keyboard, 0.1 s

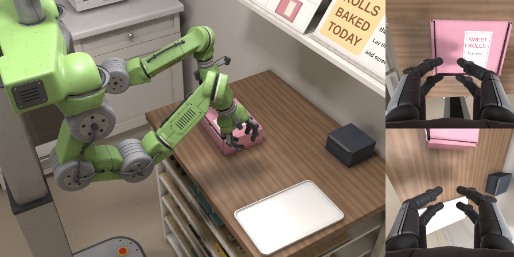R 130 938 1049, 37 91 17, 83 -41 38, 26, tips 19 -21 146, 18 21 147, -18 21 146, -18 -21 146. L 45 967 1316, 17 98 8, 41 0 -91, 26, tips 18 21 146, 18 -21 147, -18 -21 147, -18 21 146. Base. Camera 1973, -2 65 76, 100 3 0

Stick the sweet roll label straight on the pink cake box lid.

L> a9 r6 w18 l1
